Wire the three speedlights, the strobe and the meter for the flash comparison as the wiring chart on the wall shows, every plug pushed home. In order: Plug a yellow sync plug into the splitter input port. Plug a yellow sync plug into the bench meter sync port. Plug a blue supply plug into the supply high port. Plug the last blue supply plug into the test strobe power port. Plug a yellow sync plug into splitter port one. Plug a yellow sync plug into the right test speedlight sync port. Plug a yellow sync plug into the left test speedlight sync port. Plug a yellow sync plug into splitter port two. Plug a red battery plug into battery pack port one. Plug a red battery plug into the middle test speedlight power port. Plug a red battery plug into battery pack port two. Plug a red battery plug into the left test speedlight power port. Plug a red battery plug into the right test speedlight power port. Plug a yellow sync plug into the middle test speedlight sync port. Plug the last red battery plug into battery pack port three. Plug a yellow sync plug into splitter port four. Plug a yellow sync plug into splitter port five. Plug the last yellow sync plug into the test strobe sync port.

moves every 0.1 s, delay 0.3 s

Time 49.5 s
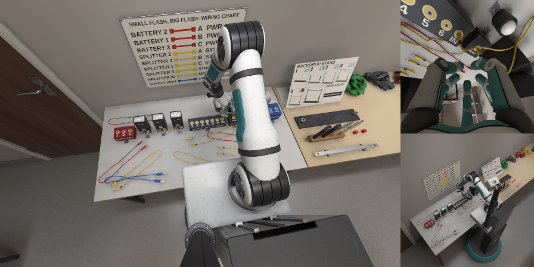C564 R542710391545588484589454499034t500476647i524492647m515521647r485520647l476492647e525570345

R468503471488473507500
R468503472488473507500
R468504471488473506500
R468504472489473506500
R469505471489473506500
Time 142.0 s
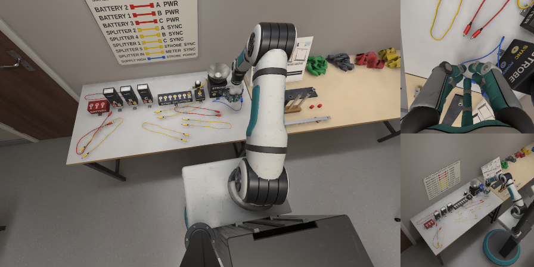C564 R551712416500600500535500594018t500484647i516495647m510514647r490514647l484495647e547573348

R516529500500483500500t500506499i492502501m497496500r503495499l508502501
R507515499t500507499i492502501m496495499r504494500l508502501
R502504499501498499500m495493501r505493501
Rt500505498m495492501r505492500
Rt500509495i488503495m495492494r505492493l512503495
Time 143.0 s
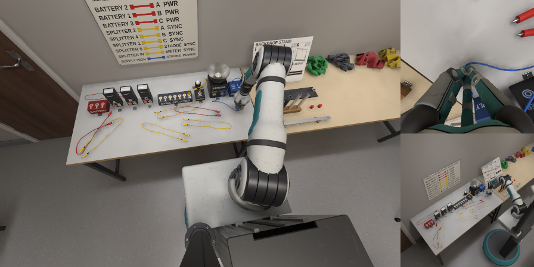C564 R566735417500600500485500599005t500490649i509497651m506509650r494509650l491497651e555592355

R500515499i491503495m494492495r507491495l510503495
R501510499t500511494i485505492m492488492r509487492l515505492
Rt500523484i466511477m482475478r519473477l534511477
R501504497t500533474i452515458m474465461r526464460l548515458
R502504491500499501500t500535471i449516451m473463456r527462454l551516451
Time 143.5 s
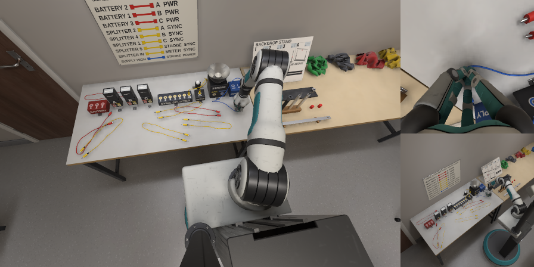C564 R566740417500600500485501599006t500491649i508498651m506510649r495510650l492498651e555597356

R503503483i450515452r526462455l551515452
R504502477t500533473i450515452m474464457r525462455l550514452
R505502473l550513453
R506502471
R507502470
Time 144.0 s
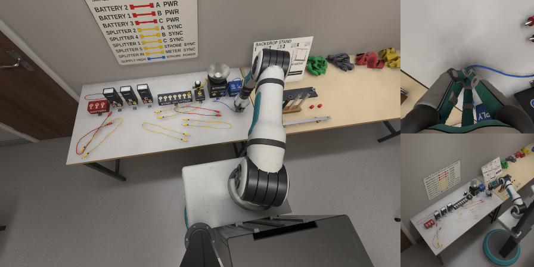C564 R567741416500600500484500599000t500494647i507499650m506508648r497508649l494500650e556595356

R507502470
R506502470
R506502471
R505502474
R505502477
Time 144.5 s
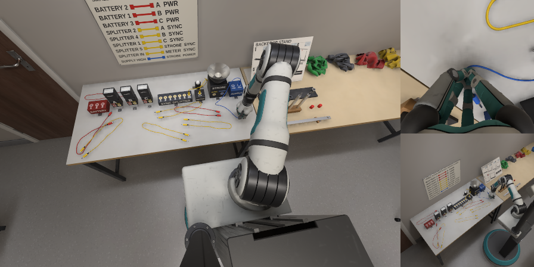C564 R570741402500600501484499599000t500494647i507499650m506508648r497508649l494500650e560589353

R503502482
R502502489
R501500494t500531475i452514456m475465460r524464459l548513456
R500495496t500518486i470508478m483477477r515476476l531508476
R500488497t500506495i488503490m492489492r505489491l511502491
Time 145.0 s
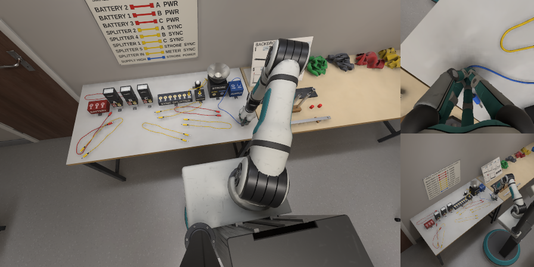C564 R573741391500600501484499599000t500494647i507499650m506508648r497508649l494500650e562585351

R500481499t500496499i506497498m501501499r497501498l493497499
R500482499t500493499i509496498m503504499r496504498l490496498
R500490499t500491500i508497497m505507499r495507499l491497497
Rt500490500i509497498m506508500r494508500l491497498
R500499500t500492500i508498498m505507500r495507500
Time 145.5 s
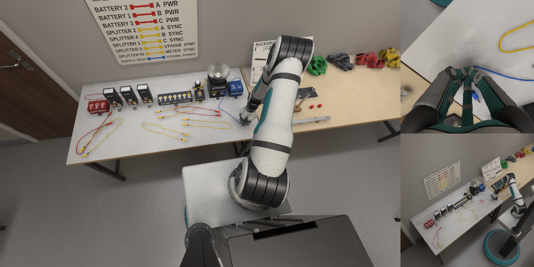C564 R573737389500600500484500599004t500490647i509497650m506509648r494509648l491497650e562581350

Rt500495500i506498500l495498500
hold
hold
hold
hold
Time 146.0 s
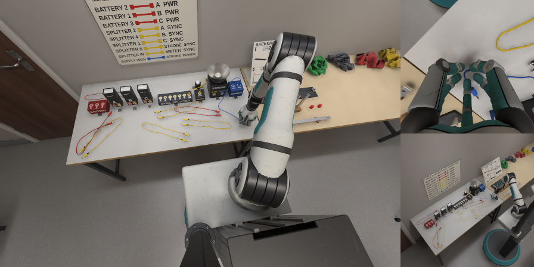C564 R573734389500600500484500599027t500478647i521493646m513517646r488517646l479494647e562579349

hold
R500497499500508500500t500499500m500501500r499501500
R500494499500516500500
R500492499500524500500
R500493499500529501500
R500494499499532501500
R501494499499533501500
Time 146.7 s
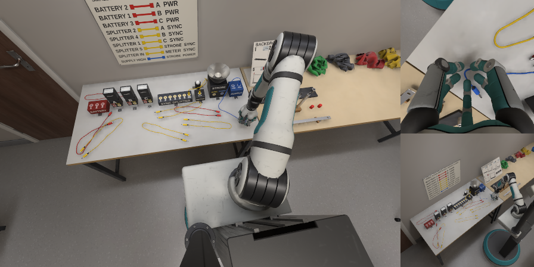C564 R573733389500600500495500600030t500477647i522493647m513519646r486519646l478493647e562578348

R501494499499532501500
R500494499499532501500
R500494499499532501500
R500494499499532501500
R500494499499532501500
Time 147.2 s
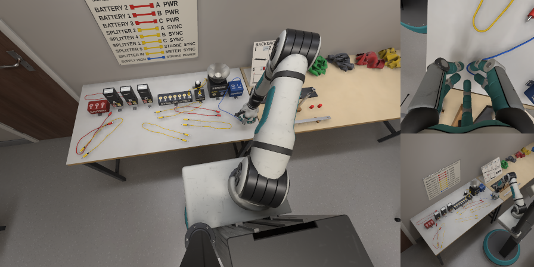C564 R573730389498600499551502586031t500476647i522493647m513519646r486519646l478493647e562576347

R500493499499531501500
R500492499499526501500
R500493500499520500500
R500496500499511500500
hold
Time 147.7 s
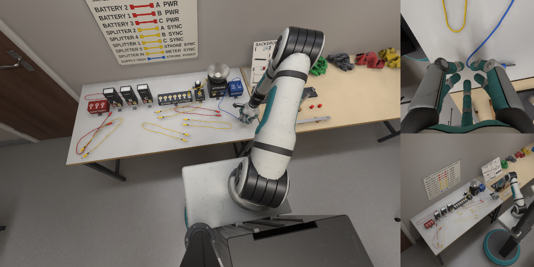C564 R573727389495600499590505543031t500476647i522493647m513519646r486519646l478493647e563574346

hold
hold
B503506500
B508516500
B514528499
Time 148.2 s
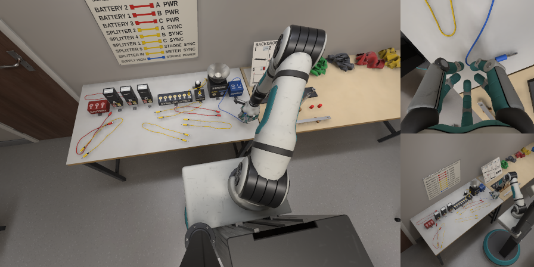C564 R573726390495600499597505525031t500476647i522493647m513519646r486519646l478493647e563572345

B519538499
R498499499 B523547500
B526553500
B528557499
B529558499
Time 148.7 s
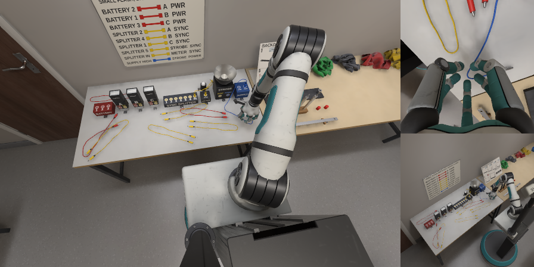C564 R572726390495600499597505526031t500476647i522493647m513519646r486519646l478493647e561573346

B528557499
B527554499
B524548499
B520540500
B515530500
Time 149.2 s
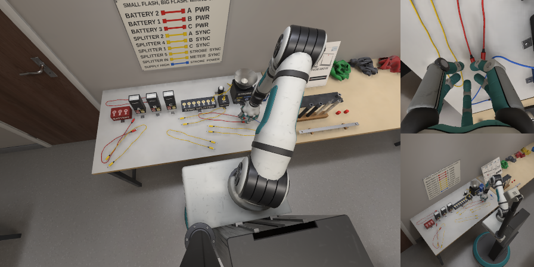C564 R573726389495600498597505526031t500476647i522493647m513519646r486519646l478493647e566572344

B509519500
B504508500
hold
hold
hold
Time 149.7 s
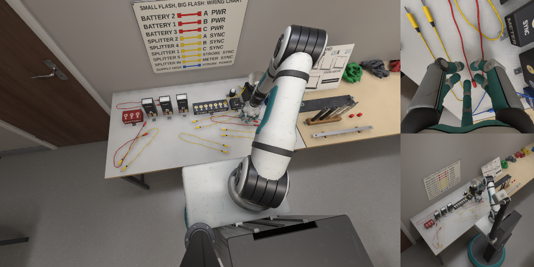C564 R574725389495600498597505526031t500476647i522493647m513519646r486519646l478493647e565572345

hold
R507496493499507500500
R516492486499514500500
R527491483499522501500
R534493484499529501500
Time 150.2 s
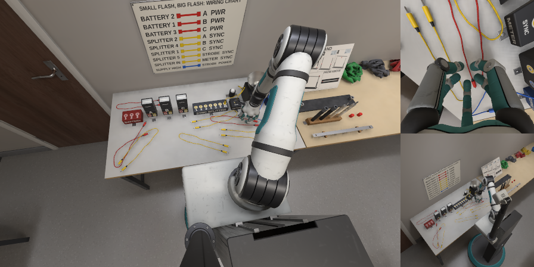C564 R573726389495600498597505525031t500476647i522493647m513519646r486519646l478493647e563572345

R538495487499532501500
R539497490499532500500
R540499494500531500500
R540501496500531500500
R541503497500532500500
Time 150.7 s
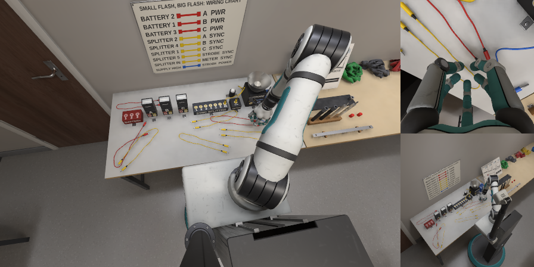C564 R589722382493600499597507477031t500476647i522493647m513519646r486519646l478493647e572569340

R541504499501532499500
R542505503502531499500
R542506505502531500500
R542507507502532500500
R542510510503532500500
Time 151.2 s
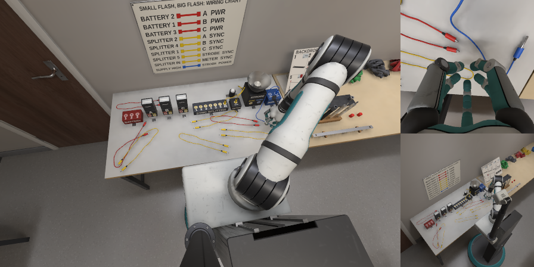C564 R611724381494600504568507427031t500476647i522493647m513519646r486519646l478493647e584573336

R542513515504531500500
R540515519505530500500
R531515521504524499500
R519513519504516499500
R508507512503508499500
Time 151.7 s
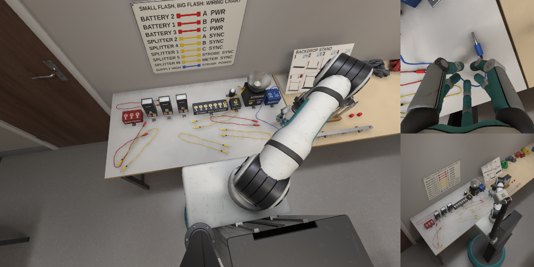C564 R634730388497599512516512402031t500476647i522493647m513519646r486519646l478493647e595585334

hold
hold
hold
hold
hold
